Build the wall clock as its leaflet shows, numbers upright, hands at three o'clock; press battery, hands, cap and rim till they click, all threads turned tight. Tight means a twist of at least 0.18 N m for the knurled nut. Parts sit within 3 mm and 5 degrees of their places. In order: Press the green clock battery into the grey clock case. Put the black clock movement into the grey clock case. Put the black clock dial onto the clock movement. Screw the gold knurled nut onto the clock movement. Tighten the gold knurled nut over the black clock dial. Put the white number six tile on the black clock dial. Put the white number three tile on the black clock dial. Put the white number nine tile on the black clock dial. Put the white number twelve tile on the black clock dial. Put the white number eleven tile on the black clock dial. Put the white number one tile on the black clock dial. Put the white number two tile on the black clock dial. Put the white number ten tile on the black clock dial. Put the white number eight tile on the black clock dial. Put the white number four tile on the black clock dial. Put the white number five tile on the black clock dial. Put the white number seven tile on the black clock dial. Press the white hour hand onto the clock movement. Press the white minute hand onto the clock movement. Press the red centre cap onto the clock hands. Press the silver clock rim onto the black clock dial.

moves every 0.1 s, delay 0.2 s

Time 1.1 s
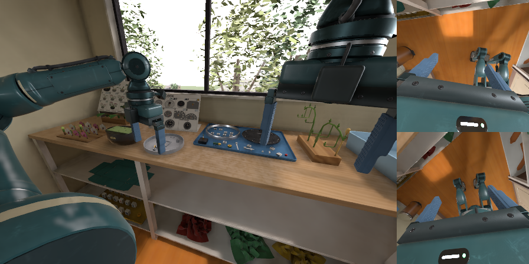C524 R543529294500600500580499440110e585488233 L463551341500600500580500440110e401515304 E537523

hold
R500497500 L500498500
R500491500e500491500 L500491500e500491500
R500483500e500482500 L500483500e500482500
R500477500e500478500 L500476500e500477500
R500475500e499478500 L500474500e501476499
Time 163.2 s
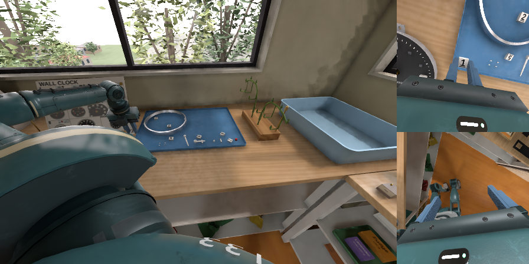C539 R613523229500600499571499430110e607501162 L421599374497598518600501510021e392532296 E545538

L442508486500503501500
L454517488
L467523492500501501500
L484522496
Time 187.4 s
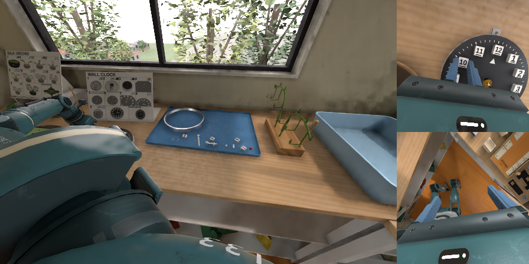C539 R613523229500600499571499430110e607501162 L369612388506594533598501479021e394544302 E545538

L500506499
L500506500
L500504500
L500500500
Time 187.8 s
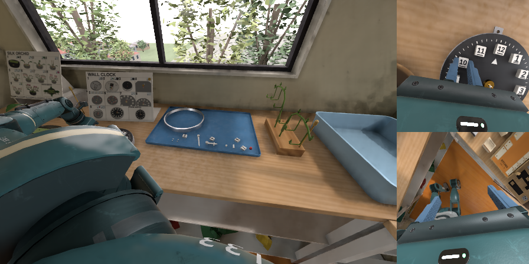C539 R613523229500600499571499430110e607501162 L369614388506594533598501479021e394545302 E545538

hold
hold
hold
hold
hold
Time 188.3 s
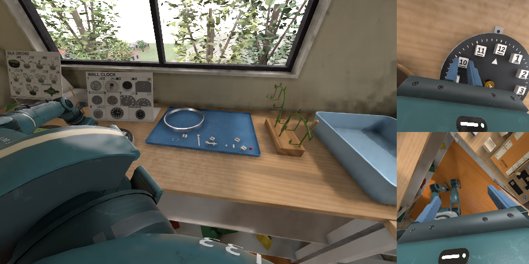C539 R613523229500600499571499430110e607501162 L369614388506594533598501479021e394545302 E545538

L500500501500500500510
L500500501500500500509
L500500500
hold
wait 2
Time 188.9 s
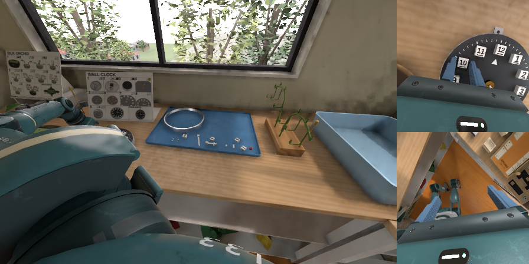C539 R613523229500600499571499430110e607501162 L369614389506594533598501479030e394545302 E545538

L501488500
L505475500
L521469499499502501500
L540471499498504502500
L554480500498505502500
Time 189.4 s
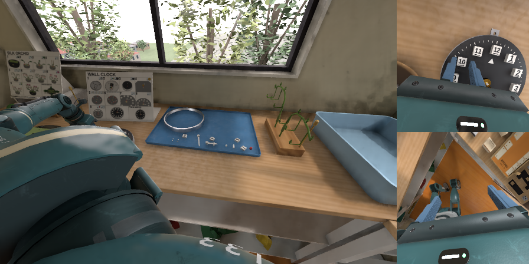C539 R613523229500600499571499430110e607501162 L370609389506594533598501479030e393543301 E545538

L561491499497505502500
L565498499497506502500
L565500499497506502500
L565501499497507502500
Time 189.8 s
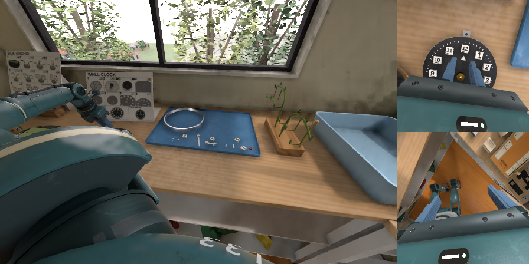C539 R613523229500600499571499430110e607501162 L391600388505595530596504472030e392536297 E545538

L565501499497507502500e508503520
L564501499497507502500
L564501499497507502500
L564501498496508502500
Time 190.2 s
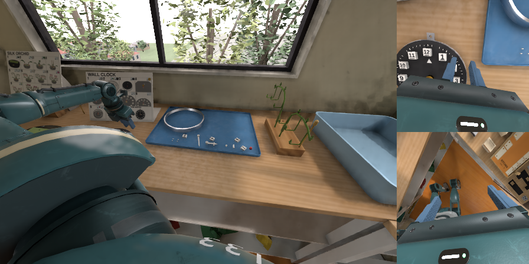C539 R613523229500600499571499430110e607501162 L419600388504597525593506463030e394535303 E545538

L564501499496508502500
L564501499496508502500
L563501499497508502500
L564501498497508502500
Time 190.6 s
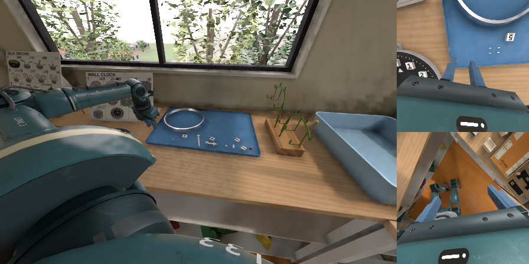C539 R613524229500600499571499430110e607501162 L447600388503598520588507453030e401537316 E545538

L563501499496508502500
L564501499496508501500
L565500499497507501500
L565500499497507501500
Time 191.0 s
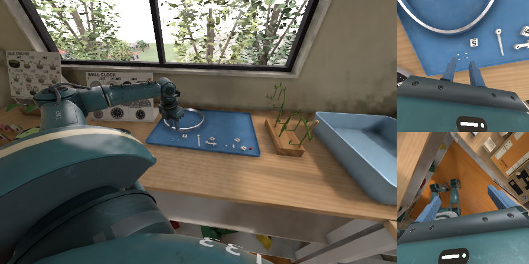C539 R613524229500600499571499430110e607501162 L475600387501599515581507442030e416541331 E545538

L563501499497508501500e553503525
L564501499497508501500e557502521
L563499499497507501500
L564501498497507501500
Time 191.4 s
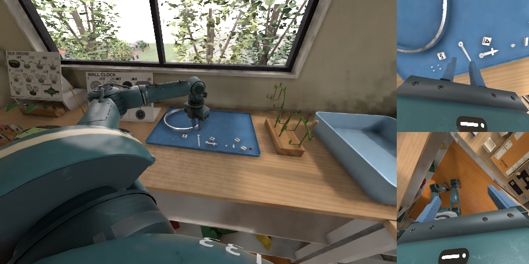C539 R613523229500600499571499430110e607501161 L503601387501600510574506433030e437544344 E545538

L563502499497506501500
L564505499497506500500
L561510499498506500500
L548520499498505500500
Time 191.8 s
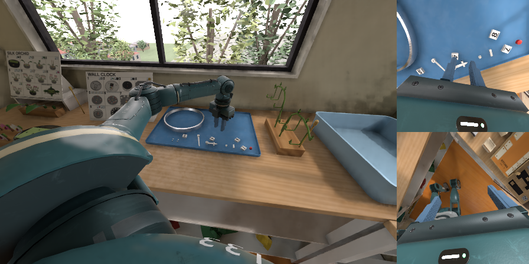C539 R613523229500600499571499430110e607501162 L531600386499600505567504426030e464546349 E545538

L532527500498504500500
L515526501
L504519501
L500511501
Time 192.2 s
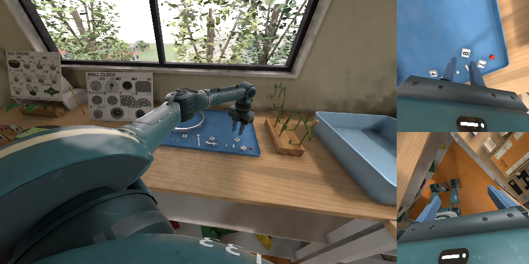C539 R613523229500600499571499430110e607501162 L552608386499600501561501421030e489549344 E545538

L499504501501500500500
hold
hold
hold
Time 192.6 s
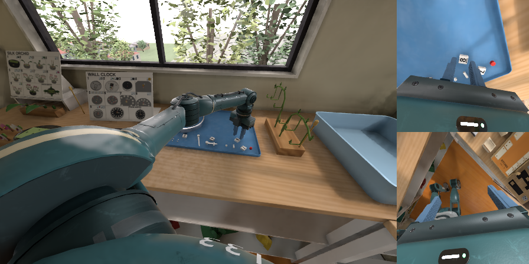C539 R613523229500600499571499430110e607501162 L553613386499600501560502420030e491552343 E545538

hold
L500504499500496500500
L500509498500493500500
L500512498500495500500
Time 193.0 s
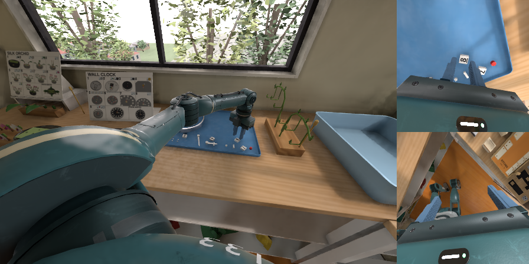C539 R613523229500600499571499430110e607501162 L553613386499600502561502421030e491552343 E545538

L501511499
L500508500
L500506500
hold
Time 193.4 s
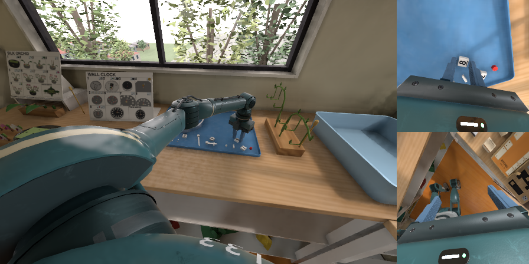C539 R613523229500600499571499430110e607501162 L553618385499600502565502424030e491554343 E545538

hold
hold
L500500500500500500480
hold
hold
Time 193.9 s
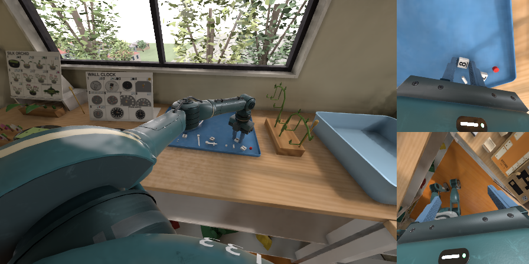C539 R613523229500600499571499430110e607501162 L553619385499600502565502424030e492555343 E545538

hold
hold
hold
L500488500e499490503
L498474500
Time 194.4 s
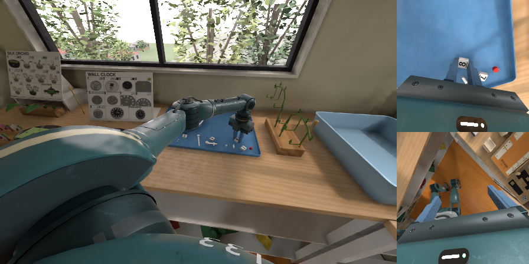C539 R613523229500600499571499430110e607501162 L553619385499600502565502424021e492555343 E545538

L487462500500502500500
L474459498499504500500
L458467496499506500500
L445479494500507500500
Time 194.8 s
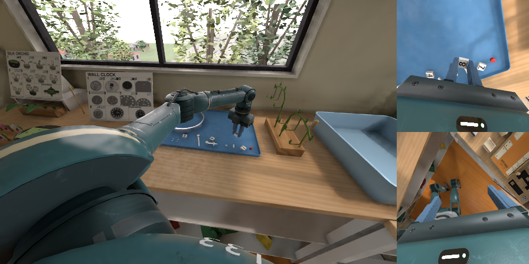C539 R613523229500600499571499430110e607501162 L549607385499600502564502423021e487549345 E545538

L438491494500507500500
L437497494499507500500
L437499493499508501500e440495492
L437500493499509501500e442494487
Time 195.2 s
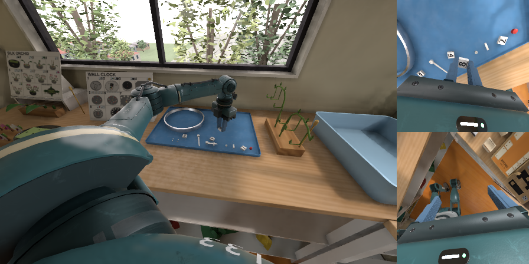C539 R613523229500600499571499430110e607501162 L526599383500600502556502417021e462546349 E545538

L437500494499509501500e445494483
L437500494500509500500e447492479
L436500494500510500500
L437500494499510501500
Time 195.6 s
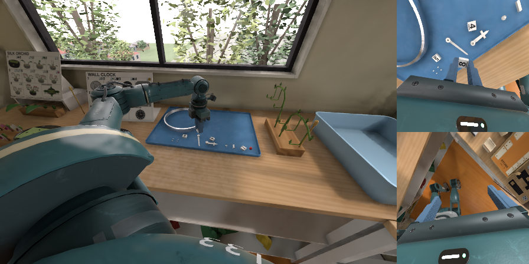C539 R613523229500600499571499430110e607501161 L499599380499600501545501411021e436544343 E545538

L437500494499509501500
L437500493500509500500
L438499494500510500500
L438499494500510501500
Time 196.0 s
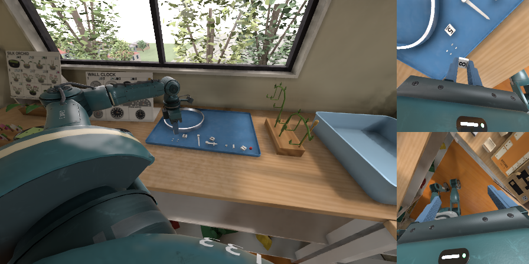C539 R613523229500600499571499430110e607501161 L471600377499600500532500405021e415540331 E545538

L439500494500509501500
L438500494500509500500
L438499494500510500500e480496467
L438499494500510501500
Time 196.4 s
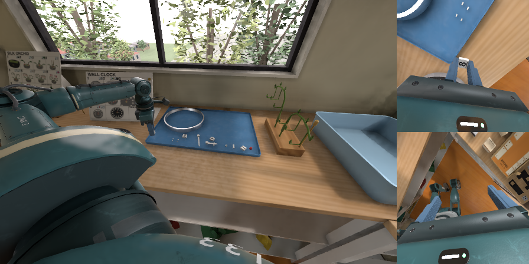C539 R613523229500600499571499430110e607501162 L444600374500600500517500402021e401536315 E545538

L438500494500509501500
L437500494500509501500
L437500494500509500500
L438500494500509500500
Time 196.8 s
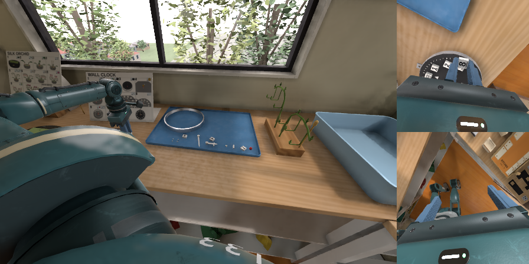C539 R613524229500600499571499430110e607501161 L417600371499600500503500400021e394535302 E545538

L438500495500508501500
L437500495500508501500
L439504494500508500500e499507498
L443508494500507500500
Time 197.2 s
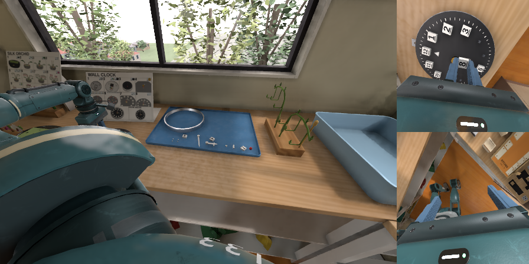C539 R613524229500600499571499430110e607501161 L389600369500600499490499400021e391533295 E545538

L454517496500506501500
L469524498500505501500
L484524500
L495518500
